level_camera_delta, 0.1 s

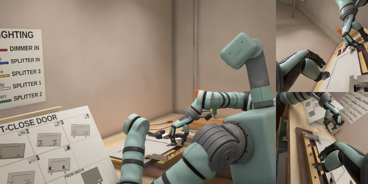R 159 404 1304, -7 100 0, -100 -7 -5, 16, tips 13 25 105, 17 54 105, 3 54 106. L 3 355 1249, 0 79 61, -1 61 -79, 22, tips 13 -22 104, 18 -56 105, 4 -57 106. Base. Camera 490, 0 15 99, 100 2 0

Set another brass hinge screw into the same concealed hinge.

R500509500500500500501t500500500i500500500m500500500 L500500500500500500500t500500500i500500500m500500500 B500500500
